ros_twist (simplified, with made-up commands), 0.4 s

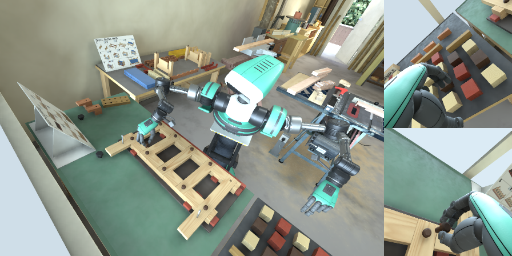R 526 -356 131, 0 -1 -100, 87 -49 1, 13, tips 15 32 124, 24 59 125, 6 60 125, -10 42 56, -22 42 50. L 466 436 170, 1 1 -100, -96 28 -1, 67, tips 15 -6 124, 24 -88 125, 6 -88 125, -10 -40 66, -22 -39 60. Base. Camera 1078 53 849, -72 -24 -65, -44 89 16

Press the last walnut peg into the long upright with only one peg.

right_twist: {linear: {x: -0.003, y: 0.238, z: -0.011}, angular: {x: 0.00, y: 0.00, z: 0.27}}
right_gripper: {position: 0.000}
right_thumb: {thumb_x: 0.000, thumb_y: 0.000, thumb_z: 0.000}
right_index: {index_x: 0.000, index_y: 0.000, index_z: 0.000}
right_middle: {middle_x: 0.000, middle_y: 0.000, middle_z: 0.000}
right_ring: {ring_x: 0.000, ring_y: 0.000, ring_z: 0.000}
right_little: {little_x: 0.000, little_y: 0.000, little_z: 0.000}
left_twist: {linear: {x: 0.000, y: 0.000, z: 0.000}, angular: {x: 0.00, y: 0.00, z: 0.00}}
left_gripper: {position: 0.067}
left_thumb: {thumb_x: 0.000, thumb_y: 0.000, thumb_z: 0.000}
left_index: {index_x: 0.000, index_y: 0.000, index_z: 0.000}
left_middle: {middle_x: 0.000, middle_y: 0.000, middle_z: 0.000}
left_ring: {ring_x: 0.000, ring_y: 0.000, ring_z: 0.000}
left_little: {little_x: 0.000, little_y: 0.000, little_z: 0.000}
cmd_vel: {linear: {x: 0.000, y: 0.000}, angular: {z: 0.000}}
